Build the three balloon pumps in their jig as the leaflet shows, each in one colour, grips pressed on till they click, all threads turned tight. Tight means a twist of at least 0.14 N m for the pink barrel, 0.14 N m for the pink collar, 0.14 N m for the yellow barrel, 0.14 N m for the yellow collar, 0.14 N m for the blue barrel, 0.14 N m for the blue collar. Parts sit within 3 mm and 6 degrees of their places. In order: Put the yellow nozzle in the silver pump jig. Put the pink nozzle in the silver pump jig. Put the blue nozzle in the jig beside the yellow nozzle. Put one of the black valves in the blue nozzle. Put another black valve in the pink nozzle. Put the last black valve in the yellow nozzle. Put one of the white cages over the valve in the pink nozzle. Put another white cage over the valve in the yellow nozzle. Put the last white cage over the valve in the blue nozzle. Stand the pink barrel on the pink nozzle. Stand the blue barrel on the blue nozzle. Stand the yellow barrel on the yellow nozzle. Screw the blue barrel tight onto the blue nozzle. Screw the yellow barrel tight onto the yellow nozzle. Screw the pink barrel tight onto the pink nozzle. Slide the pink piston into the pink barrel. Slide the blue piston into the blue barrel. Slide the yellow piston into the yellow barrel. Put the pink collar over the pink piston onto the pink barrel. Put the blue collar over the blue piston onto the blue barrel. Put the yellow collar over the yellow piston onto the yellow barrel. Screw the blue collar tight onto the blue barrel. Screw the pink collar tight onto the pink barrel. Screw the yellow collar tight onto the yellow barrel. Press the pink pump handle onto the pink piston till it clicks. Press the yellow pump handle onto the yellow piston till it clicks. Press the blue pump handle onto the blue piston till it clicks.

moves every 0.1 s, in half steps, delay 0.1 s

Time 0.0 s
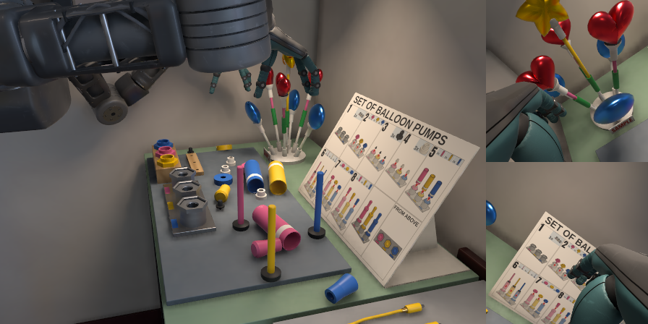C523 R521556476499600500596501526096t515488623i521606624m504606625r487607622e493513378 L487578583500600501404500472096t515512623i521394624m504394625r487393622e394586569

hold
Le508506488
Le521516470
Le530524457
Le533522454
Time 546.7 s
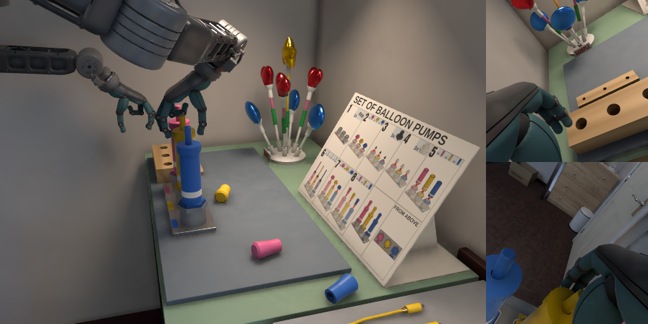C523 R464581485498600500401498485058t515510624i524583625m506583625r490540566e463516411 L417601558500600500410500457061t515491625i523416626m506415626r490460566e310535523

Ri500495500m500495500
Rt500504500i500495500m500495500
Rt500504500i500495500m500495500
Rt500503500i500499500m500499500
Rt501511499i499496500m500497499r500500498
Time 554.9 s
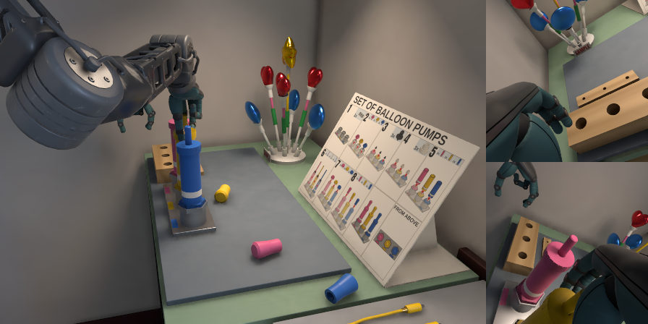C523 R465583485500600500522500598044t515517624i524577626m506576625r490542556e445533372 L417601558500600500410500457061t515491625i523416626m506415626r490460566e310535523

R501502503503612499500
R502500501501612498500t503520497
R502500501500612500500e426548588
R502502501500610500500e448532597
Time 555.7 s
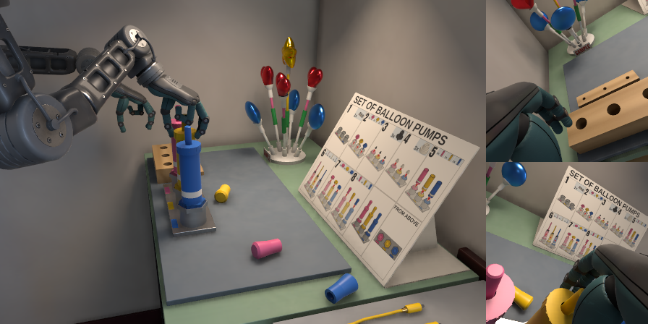C523 R464583485500600501600500491044t516516624i524576626m506576626r489543556e419551399 L417601558500600500410500457061t515491625i523416626m506415626r490460566e310535523

hold
hold
hold
R502500501499498497500t501513498i499494499m500494498
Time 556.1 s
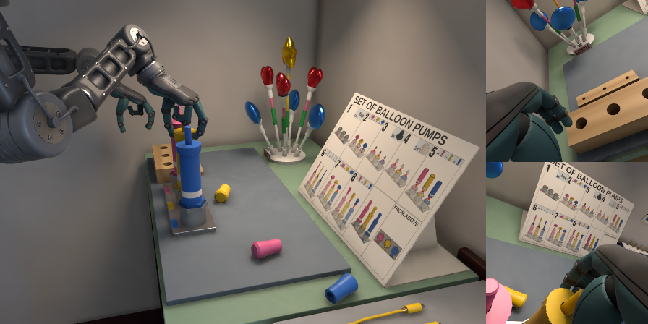C523 R464583485500600500598500480044t516517624i524576626m506576626r489543556e417551402 L417601558500600500410500457061t515491625i523416626m506415626r490460566e310535523

R502500501499494497500t500503500i500499500m500498500
R502500501499482497500t500498500i500502500m500502500
R503500499498464499500t500497500i500504500m500504500
R501500498500434500500t500494500i500507500m500507500r500500501
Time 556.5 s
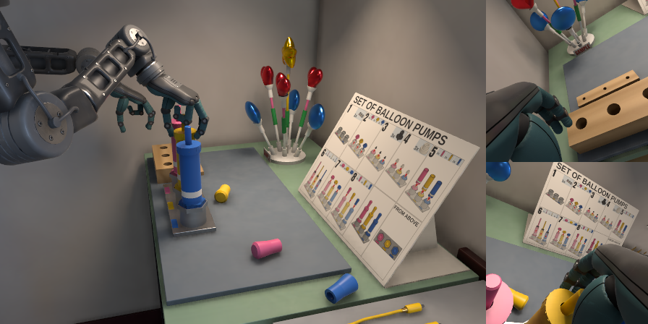C523 R464583485501600499600499493049t516514624i524579626m506578626r489543556e419551399 L417601558500600500410500457061t515491625i523416626m506415626r490460566e310535523

R500500500501408498500t499494500m500507500r500499505e551480409
R500500500501396498500t499497500i500503500m500504500r501497506
R500500500498392499500m500501500r501498507
R499500502500392500500t500501500r500499505
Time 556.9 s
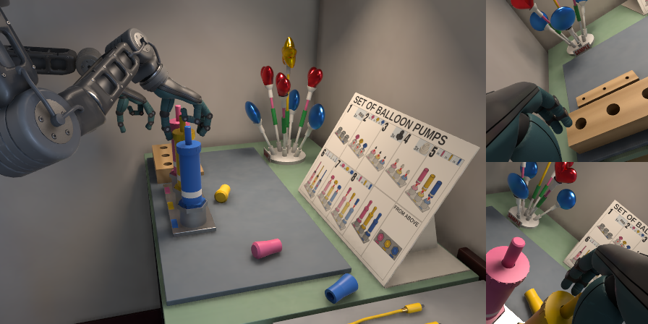C523 R464583485501600499582499557060t515509624i524584626m506584626r490540562e430546381 L417601558500600500410500457061t515491625i523416626m506415626r490460566e310535523

R499500502500392500500t500501500e582434436
R498498499502392501500r500500502
R501498498500392500500
R500498500500396500500
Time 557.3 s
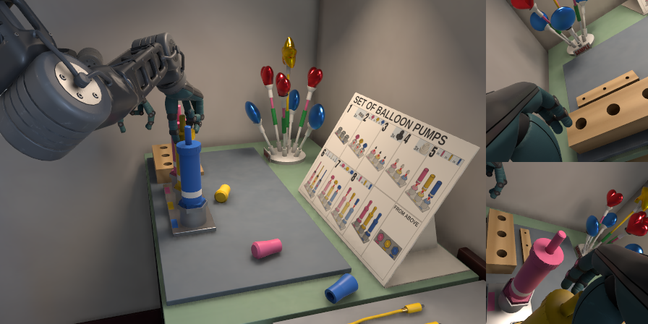C523 R465583485501600500530499595059t515510624i524584626m506584626r490540565e443536373 L417601558500600500410500457061t515491625i523416626m506415626r490460566e310535523

R502498501499400502500e562450523
R501498503499400502500
R499500502499398502500
R499498502499394502500
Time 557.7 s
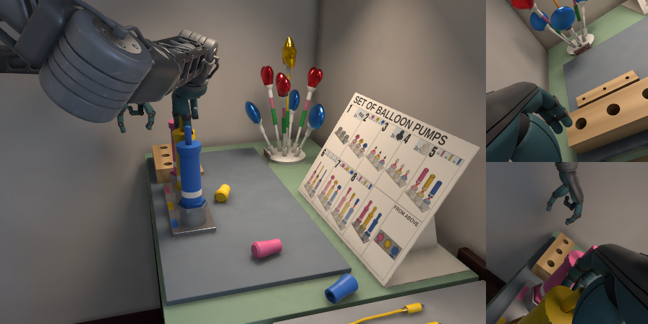C523 R465583485501600500461500592059t515510624i524584626m506584626r490540566e456525376 L417601558500600500410500457061t515491625i523416626m506415626r490460566e310535523

R499498502499392502500
R498498504499404502500
R496498503499420502500
R497500501497450501500
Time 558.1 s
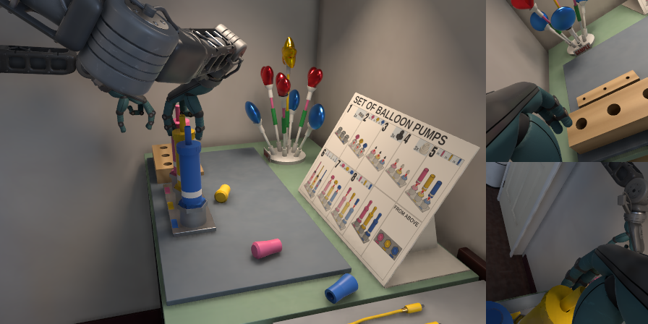C523 R465582485499600501409499541059t515510624i524584626m506584626r490540566e462520395 L417601558500600500410500457061t515491625i523416626m506415626r490460566e310535523

R500500500498478499500
hold
hold
hold
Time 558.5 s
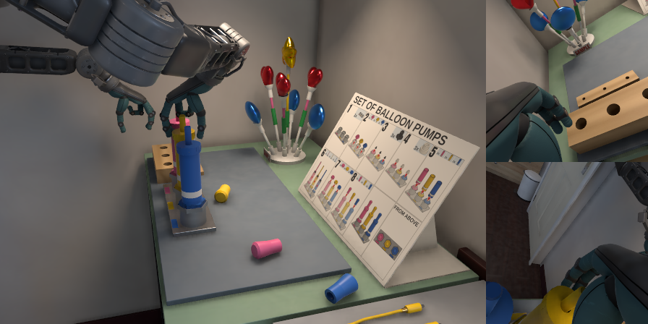C523 R465582485499600500405499532059t515510624i524584626m506584626r490540566e463519398 L417601558500600500410500457061t515491625i523416626m506415626r490460566e310535523

Rt500505500i500496500m500495500
hold
Rt500505500i500496500m500495500
Rt500504500i500495500m500494500
Rt500504500i500494500m500494500
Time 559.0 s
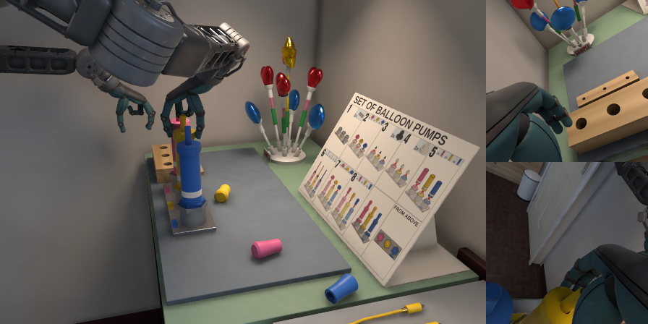C523 R465582485499600500405499532049t515515624i524580626m506579626r490540566e463519398 L417601558500600500410500457061t515491625i523416626m506415626r490460566e310535523

Rt500499500i500497500m500499500
Rt500506499i499498499m500498499
Rt501514498i499495499m500495498r500500497
Rt501521496i499491498m500491497
Rr500500497
R500498500500506500500t501520496i499489498m500490497r500500497
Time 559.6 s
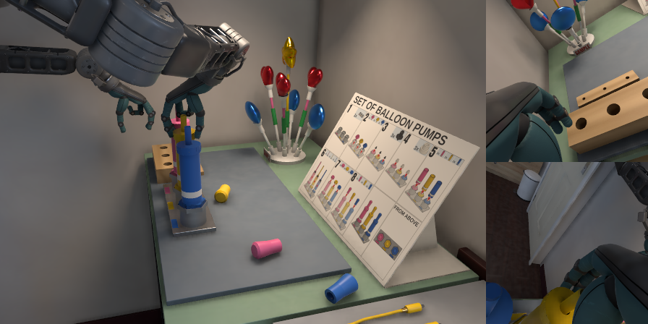C523 R465582485499600500405499532045t515517624i524577625m506576625r490540564e463520398 L417601558500600500410500457061t515491625i523416626m506415626r490460566e310535523

R500498500502522501500
R500500500502546501500r500500497
R500502500500572500500r500501497
R500502500500592500500
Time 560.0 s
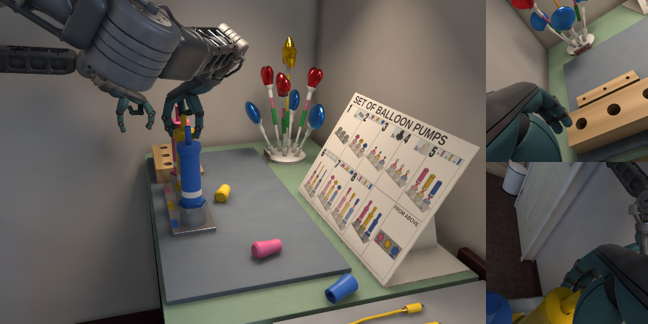C523 R465582485499600501411499546044t515517624i524577625m506576625r490540560e462521394 L417601558500600500410500457061t515491625i523416626m506415626r490460566e310535523

R500500500502600501500e477512415
R501500498504596502500t502520497r500501498
R500500500504582502500
R499500502504562502500
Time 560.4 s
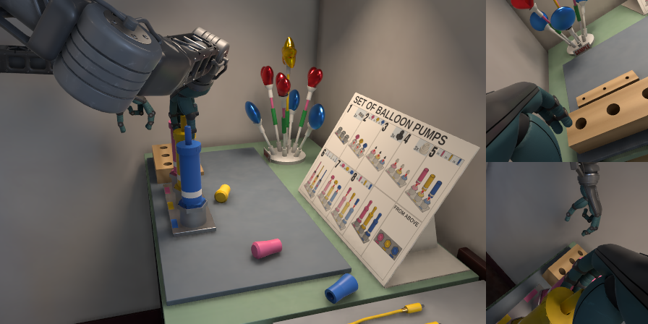C523 R465583485500600500464500593044t515517624i524577625m506576625r490542557e456524376 L417601558500600500410500457061t515491625i523416626m506415626r490460566e310535523

R499500502502534501500r500501499
R499500502502512501500
hold
hold
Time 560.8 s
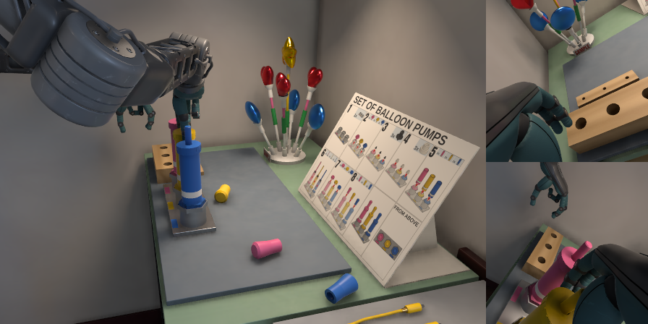C523 R465583485500600501485499599044t514517624i524577625m506576625r490543556e454526374 L417601558500600500410500457061t515491625i523416626m506415626r490460566e310535523

R501500503502516501500t503520496
R501500503502532501500
R500500500502540501500
R500500500503538499500
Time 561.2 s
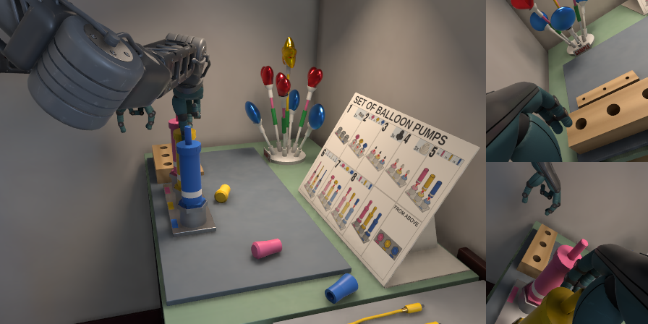C523 R465583485500600500495500600044t515517624i524577625m506576625r490543556e453527373 L417601558500600500410500457061t515491625i523416626m506415626r490460566e310535523

R499500502503538499500
R499500502503540499500
R499500502502540501500
R501500503502540501500e474522503
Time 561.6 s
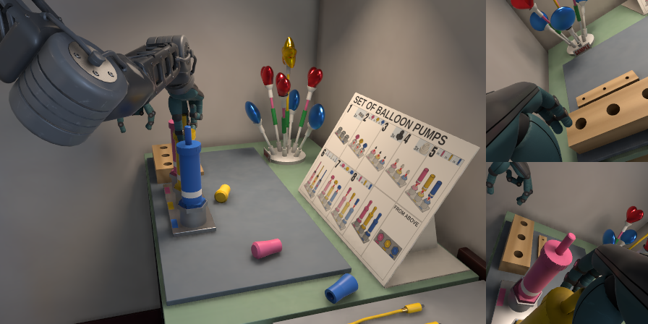C523 R465583485500600500522500597044t515517624i524577625m506576625r490543556e448531372 L417601558500600500410500457061t515491625i523416626m506415626r490460566e310535523

R503498504503540499500
R502498501503542499500
R501500503503540499500t505520497m499490498
R502500501501540498500
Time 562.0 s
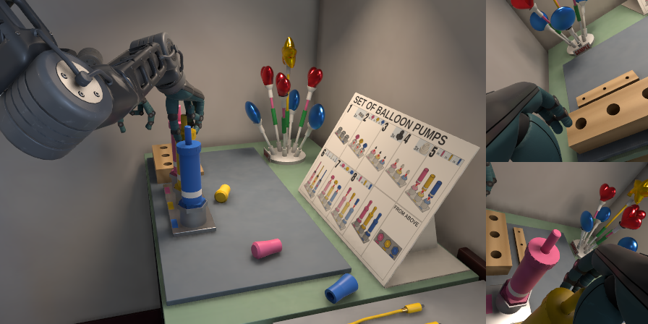C523 R465583485500600501548500587044t513517624i524576625m507576625r490543556e442536373 L417601558500600500410500457061t515491625i523416626m506415626r490460566e310535523

R502500501501540498500
R502500501501540498500t508520496
R499500502501532498500
R499500502501522498500
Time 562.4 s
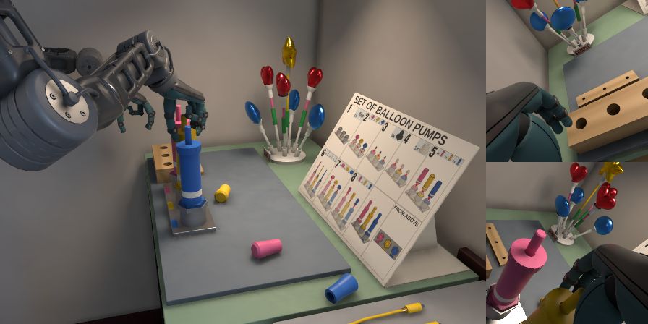C523 R465583485501600501570499571044t512517624i525576625m506575626r490543556e436541377 L417601558500600500410500457061t515491625i523416626m506415626r490460566e310535523

R502500501500516500500e496506509
R500500500500498500500t510520496
hold
R500500500
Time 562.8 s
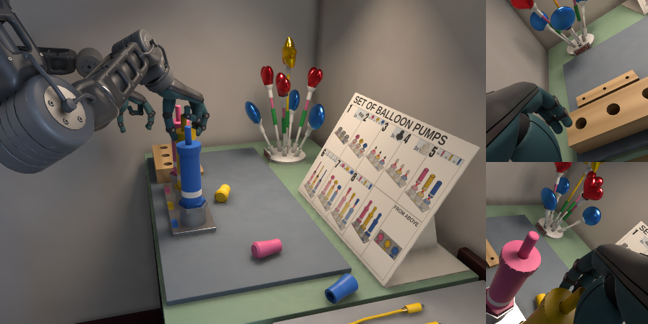C523 R465583485501600500575499566044t513517624i525576625m506575626r490543556e435542378 L417601558500600500410500457061t515491625i523416626m506415626r490460566e310535523

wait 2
Rt508517498i497491499m500493498
Rt503507499i499496499m500497499
Rt500499500i500501500m500501500
Rt500497500i501503500m500503500
Rt501496500i500505500m500505500
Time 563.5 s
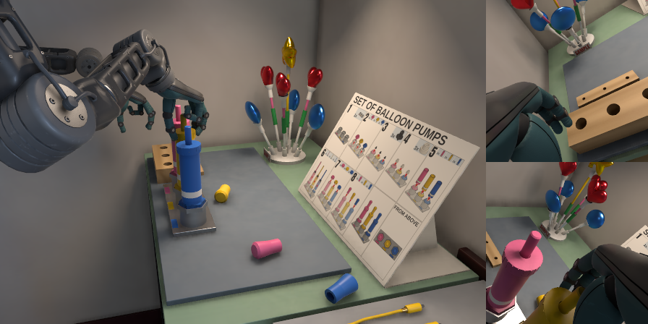C523 R465583485501600500575499567046t513516624i525577625m506575626r490543556e435542378 L417601558500600500410500457061t515491625i523416626m506415626r490460566e310535523

R500500500500502500500t501493500i500508500m500509500r500499504
Rt502494500i499505500r500498506
Rt501497500i499502500r500497507
Rt501500500r500499505
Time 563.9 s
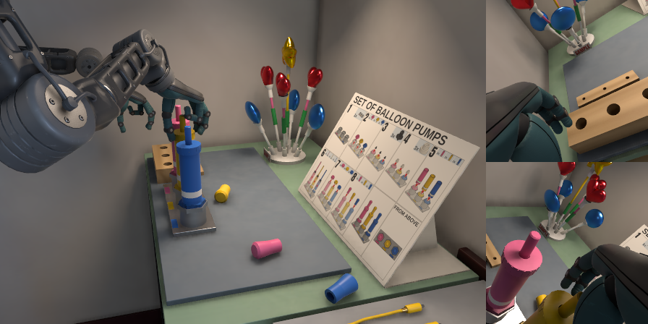C523 R465583485501600500575499566061t514508624i525585625m506584626r490541561e435542378 L417601558500600500410500457061t515491625i523416626m506415626r490460566e310535523

R500484500r500500504
R500462500
R500446500m501500500
R500442500
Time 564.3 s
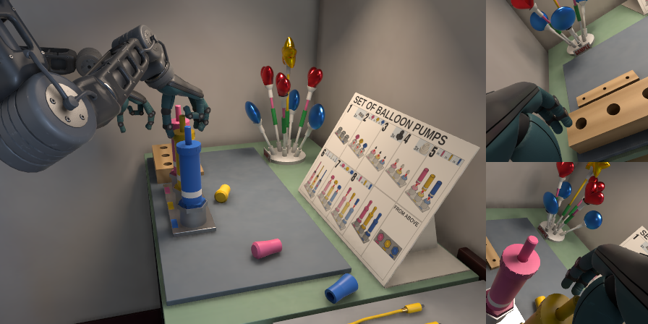C523 R465578485501600501575499566061t515509624i524585625m506585626r490540565e436542379 L417601558500600500410500457061t515491625i523416626m506415626r490460566e310535523

R500448500
R500458500
R500476500
hold
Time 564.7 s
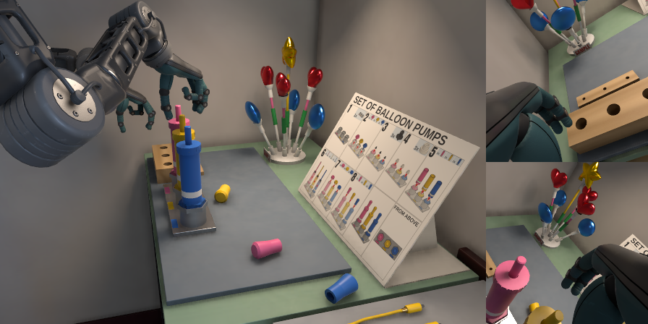C523 R464569485501600501575499566061t515509624i524585625m507585626r490541566e438541380 L417601558500600500410500457061t515491625i523416626m506415626r490460566e310535523

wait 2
R500500500
R496500498 B502500500
R492500498 B504500500
R488500497 B506500500
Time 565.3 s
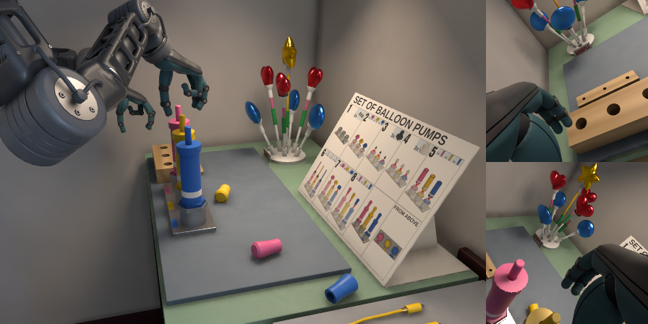C523 R464568485501600500575499566061t515509624i524585625m507585626r490541566e439541380 L417601558500600500410500457061t515491625i523416626m506415626r490460566e310535523

R487500496 B508500500
R480500495 B510500500
R477500493 B512500500
R472500493 B513500500
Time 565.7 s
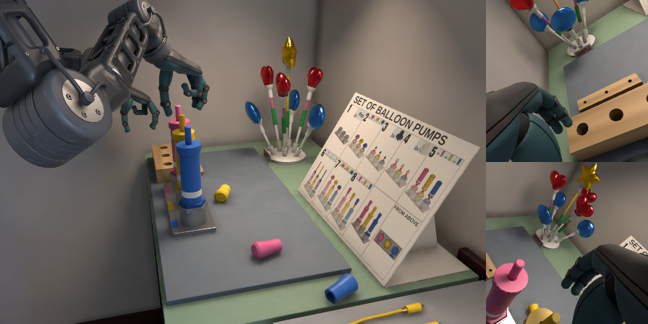C523 R464568485501600501575499566061t515509624i524585625m507585626r490541566e440541380 L420601559500600500410500457061t515491625i523416626m506415626r490460566e313535524

R470500492 B514500500
R470500492 B516500501
R469500491 B517499501
R467500490 B517499500
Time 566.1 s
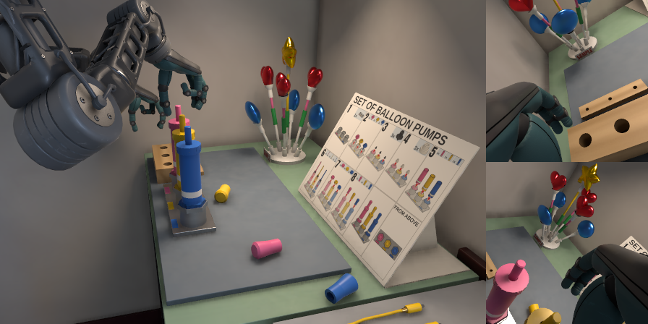C523 R464568485501600501575499566061t515509624i524585625m507585626r490541566e445543380 L427601561500600500410500456061t515491625i523416626m506415626r490460566e320535526

R467500490 B517500500
R466502492 B517500500
R468500493 B516500500
R469500490 B515500500
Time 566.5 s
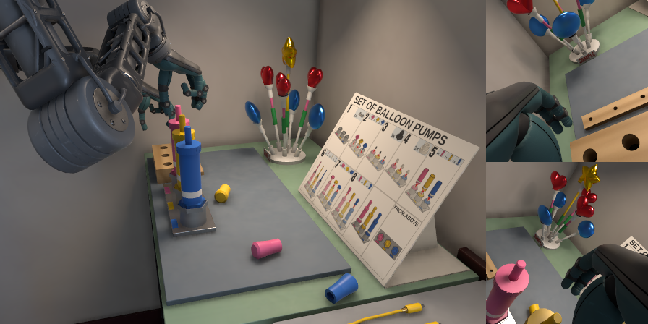C523 R464568485501600500575499566061t515509624i524585625m507585626r490541566e448544380 L434601563500600500410500456061t515491625i523416626m506415626r490460566e326535528

R470500492 B514500500
R474500494 B514499501
R478500494 B512499500
R480500495 B510500500
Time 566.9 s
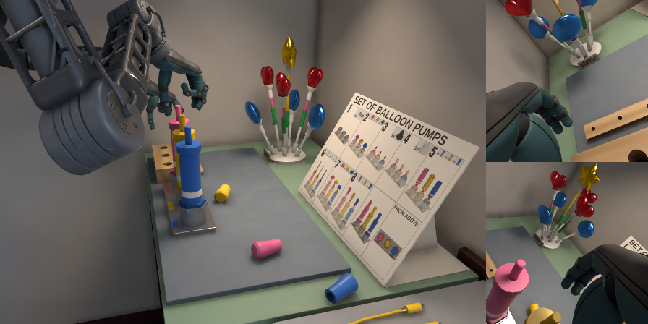C523 R464568485501600500575499566061t515509624i524585625m507585626r490541566e451545381 L438601564500600500410500456061t515491625i523416626m506415626r490460566e331535529

R482500496 B508500500
R487500498 B506500500
R495500496
B501500500
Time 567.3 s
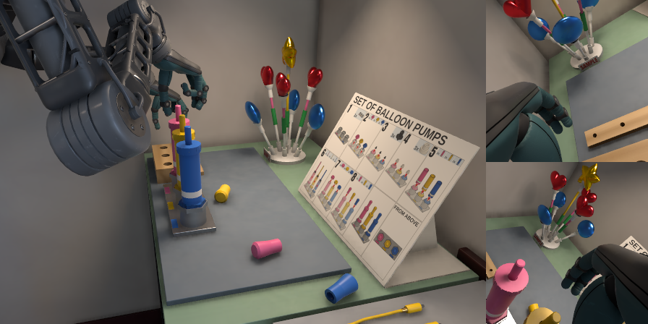C523 R464568485501600500575499566061t515509624i524585625m507585626r490541566e453545381 L442601565500600500410500456061t515491625i523416626m506415626r490460566e334535530

hold
hold
hold
hold
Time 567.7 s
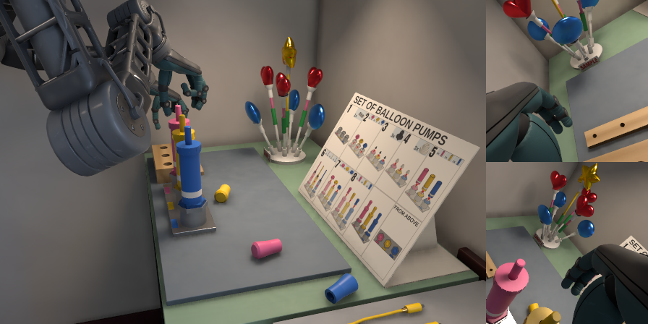C523 R464568485501600500575499566061t515509624i524585625m507585626r490541566e453545381 L441601565500600500410500456061t515491625i523416626m506415626r490460566e334535530

hold
R501496498t500502501i500498500m500499500
R508482493500494500500t500506501i500495500m500495500
R518470482500486500500i500495500
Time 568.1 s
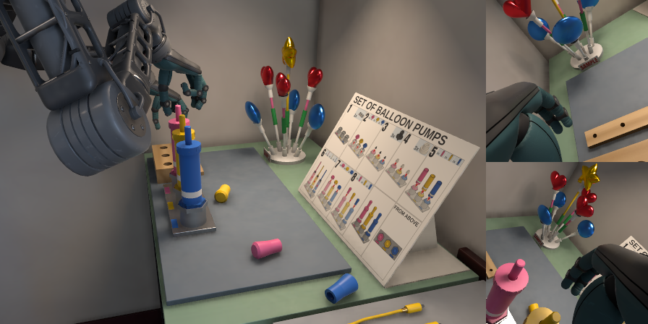C523 R464567485501600500575499566059t515510624i524584625m507584626r490541566e453545381 L441601565500600500410500456061t515491625i523416626m506415626r490460566e334535530

R543480459500470500500t500504500i500495500m500495500
R565500436501454503500t500500499i499499500m500499499
R582512420500442504500t500507499i499496500m500496499r500500499
R584512414500438504500t500503500i500498500m500498500r500500501
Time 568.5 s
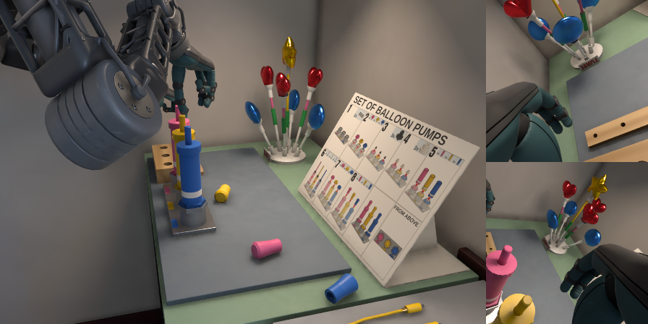C523 R476565473499600500552500585048t515515624i523578625m507579625r490541565e461532363 L441601565500600500410500456061t515491625i523416626m506415626r490460566e334535530

R582512420501440503500t501509499i500494499m499494499r500500499
R577510424501446503500t500498500i500501500m500501500r500500501
R574510431500450504500
R569510436500454504500m500503501
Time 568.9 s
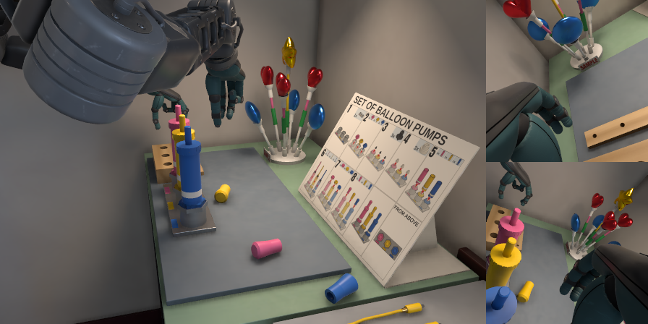C523 R489567459497600500520501598041t515519624i523576625m506576625r490540566e465517350 L441601565500600500410500456061t515491625i523416626m506415626r490460566e334535530

R567510437498454504500
R565510436499452502500
R568514433499448502500
R570524430498448504500
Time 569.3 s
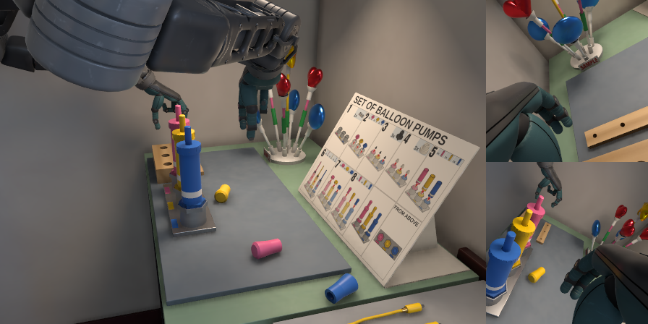C523 R503568446495600499487501599047t515516624i523577625m506578625r490541566e468509346 L441601565500600500410500456061t515491625i523416626m506415626r490460566e334535530

R567552435498450504500
R559580442496456503500
R538610463497470501500
R518622482498484499500
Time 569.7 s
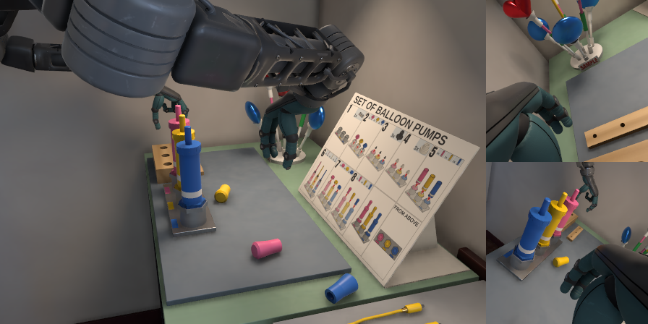C523 R517583433493600496454500589047t515516624i523577625m506578625r490541566e473514355 L442601565500600500410500456061t515491625i523416626m506415626r490460566e334535530

R503624495
R498614499
R500598500
R500582500
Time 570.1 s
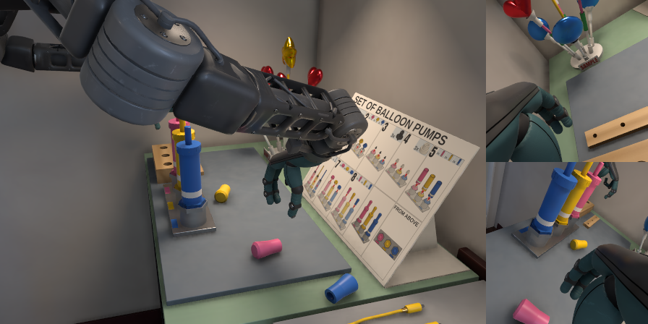C523 R517604432493600496452501588047t515516624i523577625m506578625r490541566e472521361 L441601565500600500410500456061t515491625i523416626m506415626r490460566e334535530

R500562500
R500546500e503512521
R500526500
hold
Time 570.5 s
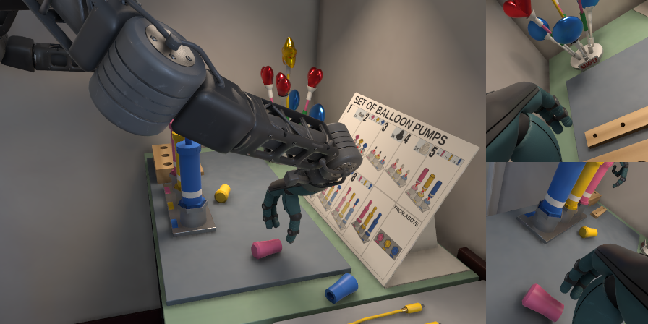C523 R517616432494600495452501588047t515516624i523577625m506578625r490541566e472526368 L441601565500600500410500456061t515491625i523416626m506415626r490460566e334535530

hold
hold
R485506504t500504500i500499500m500498500
R469512509501502503500t501510499i500496500m500495499r500500498
R462522510t500505500i500498500m500498500r500500499
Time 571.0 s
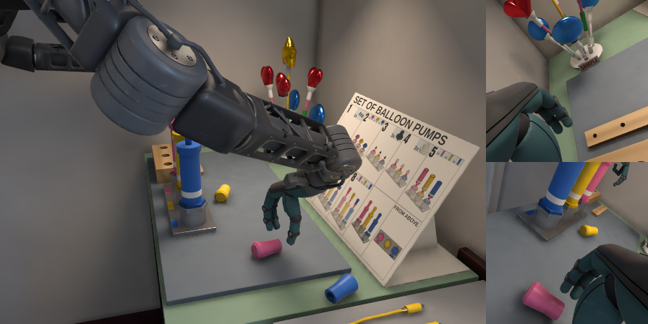C523 R515617432494600495452501588044t515518624i523577625m506577625r490541566e471527368 L442601565500600500410500456061t515491625i523416626m506415626r490460566e334535530

R471528508502504501500t500498500r500500501
R484532505i500501500r500500501
R495530502
R499526502
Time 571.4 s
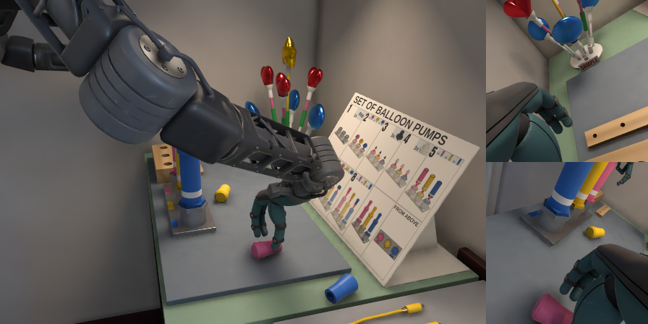C523 R510622434493600496454500589041t515520624i523575625m506575625r490540566e469529368 L441601565500600500410500456061t515491625i523416626m506415626r490460566e334535530

R500520500
R500512500
hold
hold
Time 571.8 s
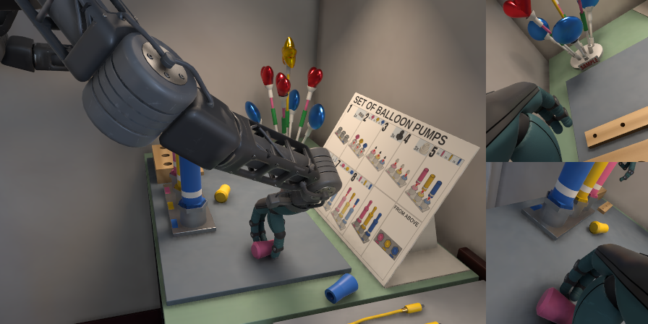C523 R510627434493600496454500589042t515518624i523576625m506575625r490541566e469531371 L441601565500600500410500456061t515491625i523416626m506415626r490460566e334535530

hold
Rt500505500i500495500m500495500
hold
Ri500495500m500495500
Rt500503500i500495500m500495500
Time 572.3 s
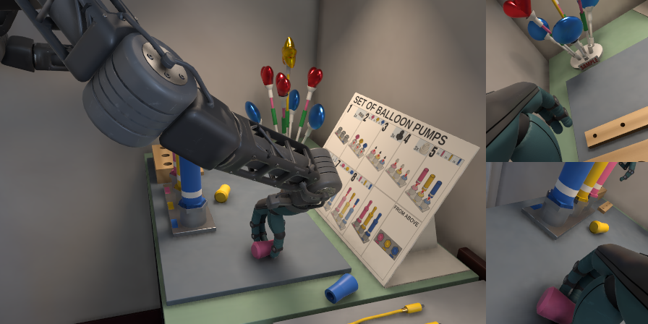C523 R510627434493600496454500589033t515523624i523571625m506571625r490541566e469531371 L441601565500600500410500456061t515491625i523416626m506415626r490460566e334535530

Rt500503500i500495500m500495500
Rt500503500i500495500m500495500
Rt500503500i500495500m500495500
Rt500499500i500501500m500495500
